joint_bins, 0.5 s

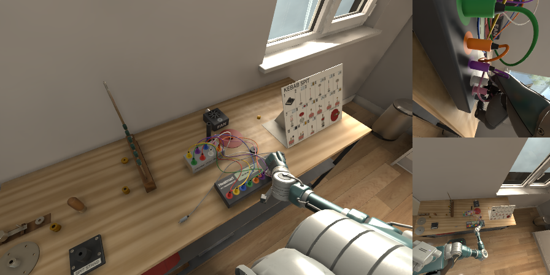R joints -34 48 3 101 -29 -48 32, 338 -550 49, 0 -81 -59, 100 0 0, 3, tips 17 34 106, 18 60 107, 7 44 68, -10 41 60, -21 40 55. Torso joints 781. Base. Camera 117 -45 739, 57 -33 -75, -51 -86 0

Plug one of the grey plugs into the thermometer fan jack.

116 140 138 143 152 126 123 43 128 127 127 128 129 128 127 128 134 128 128 129 128 127 129 128 128 128 128
